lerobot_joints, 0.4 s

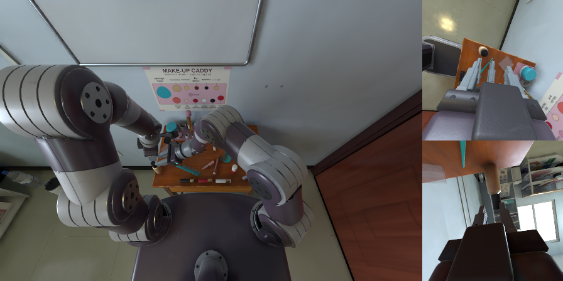R joints -41 33 45 82 114 49 22, 328 246 880, -7 86 -51, -100 -7 1, 31. L joints 1 5 13 137 -44 23 140, 330 254 960, 13 27 -95, 97 16 17, 57. Torso joints 684. Base. Head 0 57. Camera 11 2 1546, 54 0 -84, 0 -100 0
{"right_j1.pos": -40.6, "right_j2.pos": 33.1, "right_j3.pos": 45.1, "right_j4.pos": 82.1, "right_j5.pos": 113.6, "right_j6.pos": 49.2, "right_j7.pos": 21.6, "right_grip.pos": 33, "left_j1.pos": 0.9, "left_j2.pos": 5.4, "left_j3.pos": 12.6, "left_j4.pos": 137.4, "left_j5.pos": -44.1, "left_j6.pos": 22.7, "left_j7.pos": 140.3, "left_grip.pos": 61, "t1.pos": 684.1, "forward.pos": 0.0, "left.pos": 0.0, "turn_left.pos": 0.0, "pan.pos": 0.1, "tilt.pos": 57.2}

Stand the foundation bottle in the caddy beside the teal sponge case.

{"right_j1.pos": -28.9, "right_j2.pos": 28.5, "right_j3.pos": 39.8, "right_j4.pos": 90.6, "right_j5.pos": 95.4, "right_j6.pos": 44.2, "right_j7.pos": 34.7, "right_grip.pos": 33, "left_j1.pos": -12.4, "left_j2.pos": 1.6, "left_j3.pos": 47.4, "left_j4.pos": 124.3, "left_j5.pos": -90.5, "left_j6.pos": 32.2, "left_j7.pos": 174.3, "left_grip.pos": 61, "t1.pos": 684.1, "forward.pos": 0.0, "left.pos": 0.0, "turn_left.pos": 0.0, "pan.pos": 0.2, "tilt.pos": 57.1}
